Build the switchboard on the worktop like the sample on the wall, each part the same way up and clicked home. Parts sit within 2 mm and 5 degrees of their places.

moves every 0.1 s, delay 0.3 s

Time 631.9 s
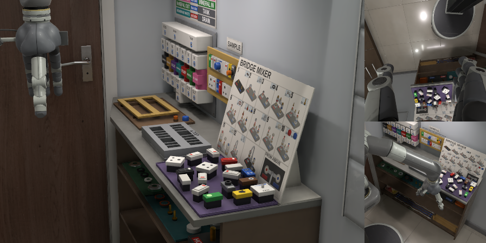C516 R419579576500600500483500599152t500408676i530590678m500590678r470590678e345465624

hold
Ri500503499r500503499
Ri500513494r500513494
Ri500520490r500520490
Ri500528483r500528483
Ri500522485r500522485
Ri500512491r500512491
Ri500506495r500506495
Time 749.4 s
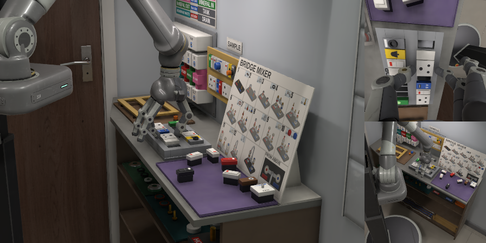C516 R487633681494600498406494465046t500465675i530595677m500534678r470594676e426492701

R489506496i500515489r500515489
R496512499i500511491
R499516499500500501500i500507494r500509494
R500517499
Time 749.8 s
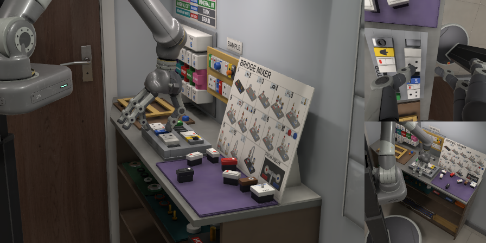C516 R480628678485599494407484466047t500464675i530613666m500535678r470612666e423490701

R498521499t500496502
R496520498
Rt500490505
Rt500488506
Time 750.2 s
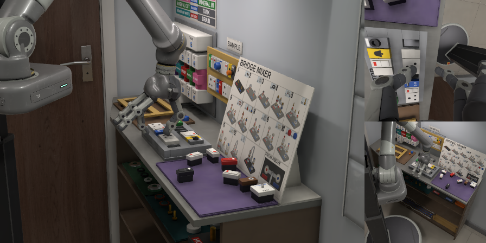C516 R480632678486599495407485465043t500468673i530623658m500535678r470624658e426492702

Rt500486507
R494515498t500493506i500501499m500496500r500501499
R494507498t500496504i500500501m500493499r500499500
R495498498t500509499i500495504m500476493r500496504
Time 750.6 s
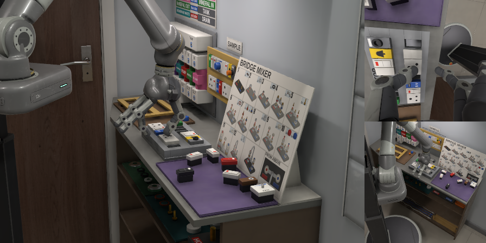C516 R480633678489599496407488465041t500470672i530624658m500535678r470624657e425491701

R496492498t500524492i500493506m500460483r500493506
R500487497499501503500t500528490i500492506m500462482r500492506
R510486491500507501500t500491503i500505496m500518506r500504497
R520489484501514499500t500483506
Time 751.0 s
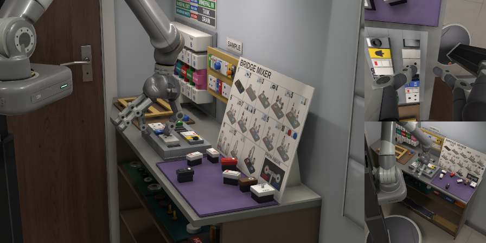C516 R479632678487599495407486465034t500469675i530623658m500526676r470623658e424491701

R531494475502521497500
R537498469502525495500i500502498m500512503
R539500466502527495500
R540500467501527494500r500502498
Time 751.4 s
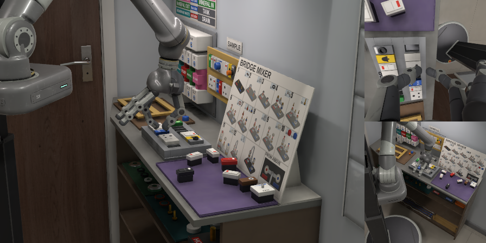C516 R482627675485599496405484472008t500480672i530621660m500511672r470621660e426490699

R540500468501527494500
R539500468500527493500
R539500467499527493500
R539500468499527493500
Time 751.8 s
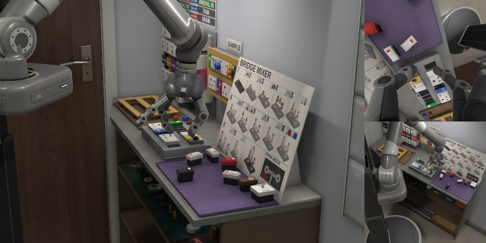C516 R498626662491600503401491510039t500467676i530624657m500530678r470623659e438495695

R540500469498527494500
R540500468497527494500
R538501469497526494500e519533502
R534502473497524495500e518544509
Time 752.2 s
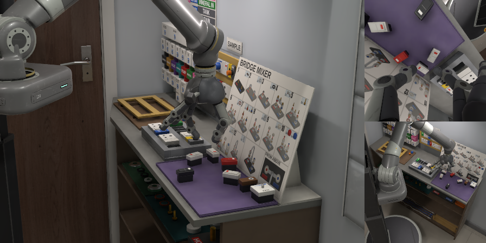C516 R518626646503600504416500554040t500467676i530625657m500530678r470623659e448504692

R524505481498516496500r500503497e513543511
R514508491498508497500
R505505497499504498500
R501501499
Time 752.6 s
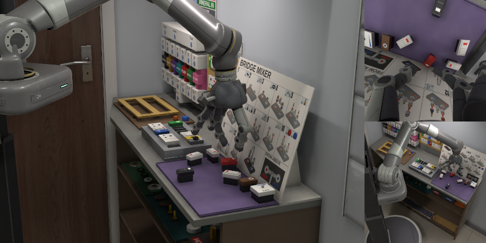C516 R535626633510599498444508582040t500467676i530625657m500530678r470623659e457520692

hold
hold
hold
R500509501
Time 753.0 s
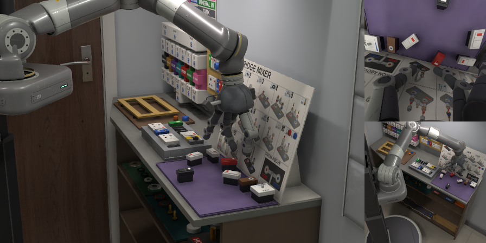C516 R539628630512599495451510587040t500467676i530625657m500530678r470622659e459527694

R500516500
R500515500
R500509500
R499504500
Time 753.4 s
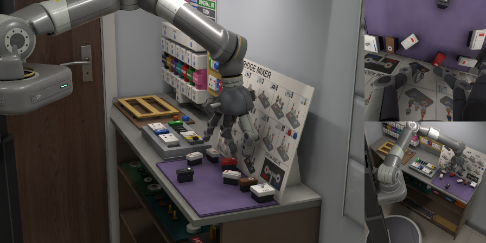C516 R539631630512599495451510587040t500467676i530625657m500530678r470622659e459528694

hold
R495502499m500501501
R490502499
R487502499m500503502
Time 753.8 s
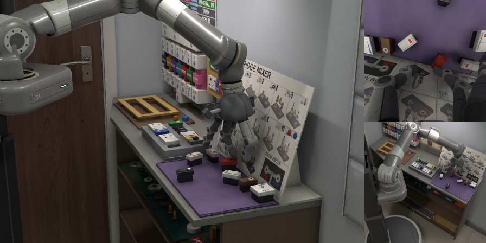C516 R539634630513599496451510587039t500467676i530625657m500529677r470622659e460530694

R488502499
R492502500m500505502
hold
Rm500506502
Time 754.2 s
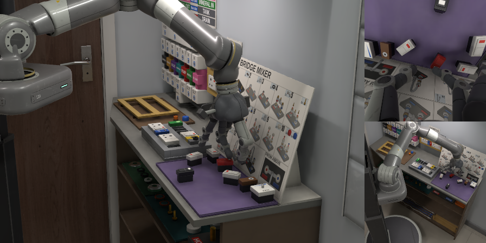C516 R535634630513599496451510587037t500467676i530625657m500528677r470622659e459528695

hold
Rm500507502
hold
R499502500m500507502
R494502500m500508502
R490503499
R487503499
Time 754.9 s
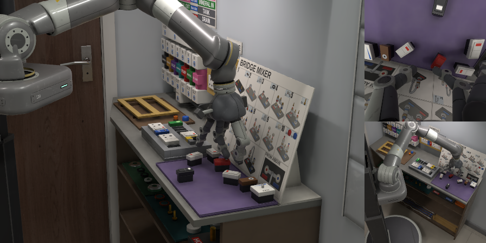C516 R534634630513599496451510587038t500467676i530625657m500529678r470622659e458527695

R488503500
R492503500m500507502
R496501500
R499494500
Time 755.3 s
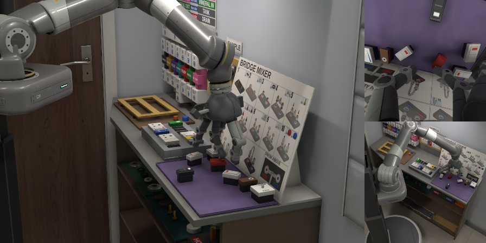C516 R530634629513599496451510587040t500467676i530625657m500530678r470622659e457526696

R499487500m500506502
R499489500m500499500
Rm500495499
Rm500494498
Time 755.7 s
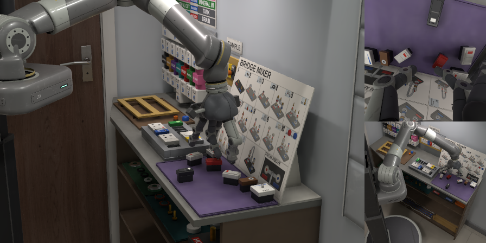C516 R528633630513599496451510587044t500467676i530625657m500535679r470622659e456524697

hold
R500498500500498500500t500496500m500502499
R498491501500489501500t500492500m500507500
R497486503501478503500
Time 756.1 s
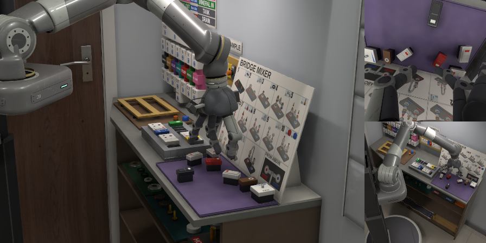C516 R528630630513599495451510587042t500467676i530625657m500533679r470622659e455523697

R495489505501467505500
R494496506501458506500
R493500508500454507500
R494501508499455507500
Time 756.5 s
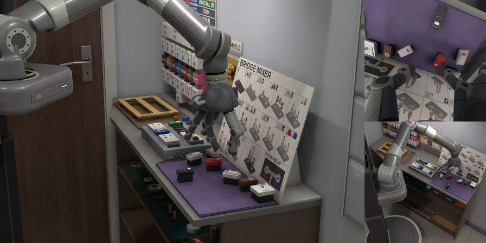C516 R527627630511599498437509577051t500462676i530625657m500536678r470622659e455518694

R494509507499460506500
R495517506498467505500
R497520503499481503500
R499517502
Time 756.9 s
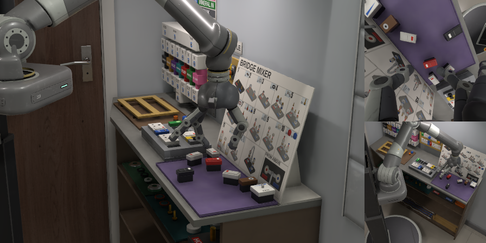C516 R525626633503600502404502529055t500460676i530625657m500538678r470622659e455510686

R499510500500500500500
hold
hold
hold
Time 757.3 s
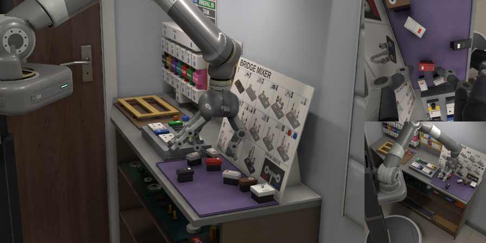C516 R523634635496600500401496489055t500460676i530625657m500538678r470622659e458512684

hold
R497500503
R494500506500499500500
R495500505e496499506
Re498501504
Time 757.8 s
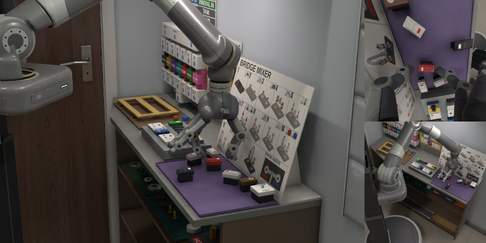C516 R523634635496600499401496490055t500460676i530625657m500538678r470622659e458512685

R500500500
hold
hold
hold
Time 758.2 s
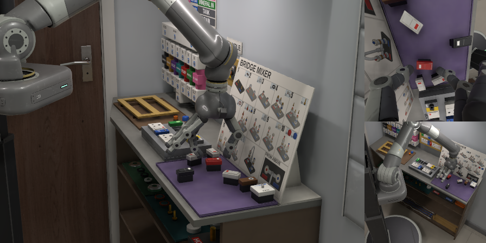C516 R521635637496600499401496489055t500460676i530625657m500538678r470622659e456512686

R500509499t500505500m500495500r500502498
R500517499
R500513499t500505500m500495500
Rt500505500m500495500r500503497
Rt500504499i500499501m500495499r500503497
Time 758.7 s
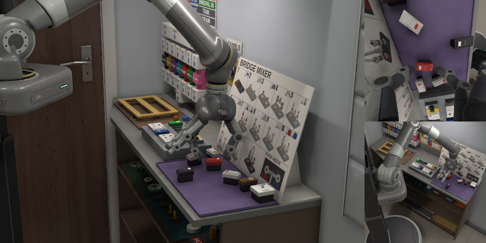C516 R521637637496600499401496489051t500461676i530625657m500536678r470622659e457513686

R500497500t500515496i500495504m500478493r500500499
R501484500t500526491i500493506m500462484r500497502
R499469502t500530489i500492506m500457481r500494505
R493463510500499500500t500527490i500492506m500461483r500495504
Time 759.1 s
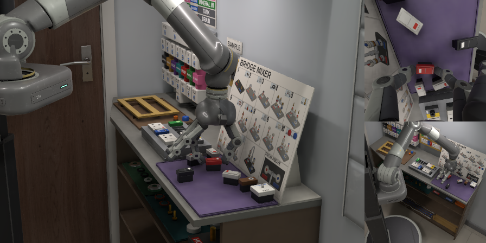C516 R521639637496600499401496489042t500466676i530624657m500531678r470621660e458515686

R486467519500497500500t500525491i500492506m500464485r500496503
R479480531500496500500t500523492i500492505m500467487r500496503
R473493540500495500500t500521493i500492505m500469488
R470500543500494501500t500520494i500492505m500470489r500497502
